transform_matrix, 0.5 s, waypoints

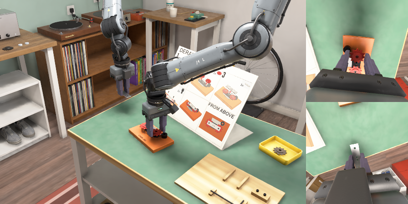R 345 -243 945, 0 0 -100, 100 10 0, 21. L 340 26 897, 0 0 -100, 100 1 0, 45. Base. Camera 830 819 1539, -45 -75 -49, -86 51 0
right matrix: -0.097 0.995 0.002 0.345 0.995 0.097 0.000 -0.243 0.000 0.002 -1.000 0.945; gripper: 0.021
left matrix: -0.008 1.000 -0.003 0.340 1.000 0.008 -0.002 0.026 -0.002 -0.004 -1.000 0.897; gripper: 0.045
base: 0.000 0.000 0.000

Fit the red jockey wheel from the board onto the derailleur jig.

right matrix: -0.097 0.995 0.003 0.345 0.995 0.097 -0.001 -0.243 -0.001 0.003 -1.000 0.945; gripper: 0.000
left matrix: -0.180 0.984 0.000 0.339 0.984 0.180 -0.003 0.026 -0.003 -0.001 -1.000 0.895; gripper: 0.035
